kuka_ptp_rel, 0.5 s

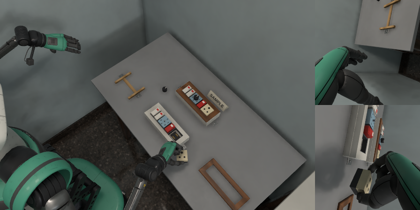R joints -30 49 28 127 32 -44 -33, 443 -447 80, 44 -58 -68, 79 61 -1, 26, tips 15 18 125, 16 72 125, 7 45 63, -10 41 57, -22 41 52. L joints 33 57 -15 119 61 -73 -27, 517 264 182, 34 25 -91, -59 81 0, 96, tips 15 12 123, 21 -106 124, 4 -106 125, -13 -107 122, -28 -104 102. Torso joints 246. Base. Camera 144 -610 1169, 35 31 -88, 60 -80 -5

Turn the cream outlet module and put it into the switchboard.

R: PTP_REL {A1 25.74, A2 -5.88, A3 -23.18, A4 -1.36, A5 -26.64, A6 -25.88, A7 20.02}
R: GRIP(10.4)
R: SET_ring({ring_x 0.4, ring_y 2.4, ring_z -1.5})
R: SET_little({little_x -0.5, little_y 1.7, little_z -1.4})
L: PTP_REL {A1 -0.05, A2 0.04, A3 0.04, A4 0.05, A5 0.01, A6 0.01, A7 0.02}
